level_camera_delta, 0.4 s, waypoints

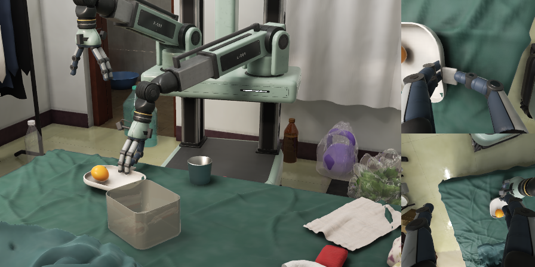R -364 359 1641, 0 100 0, 87 0 -49, 126, tips 0 -75 146, 12 74 147, -12 74 147. L -221 632 1505, -21 95 -21, 34 28 90, 23, tips 0 -14 130, 12 -54 150, -12 -54 150. Camera 647, 0 33 94, 100 0 0

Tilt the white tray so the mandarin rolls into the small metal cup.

R500501500 L511485504497500493487t500489490i500522500m500522500
